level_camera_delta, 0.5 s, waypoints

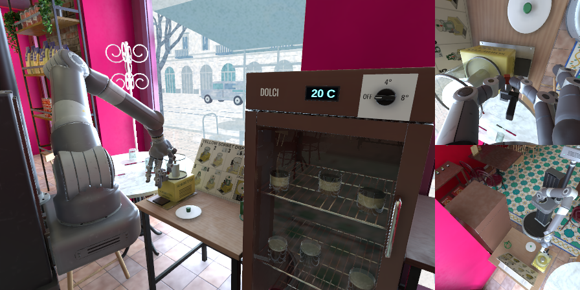R -265 444 1162, 10 96 27, -58 27 -77, 7, tips 0 -16 175, 30 95 176, 0 14 178, -30 100 175. Base. Camera 639, 0 26 97, 100 1 0

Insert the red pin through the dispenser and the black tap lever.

R496500503500500500493t500508497i500500500m500485494r500500500 B500500500
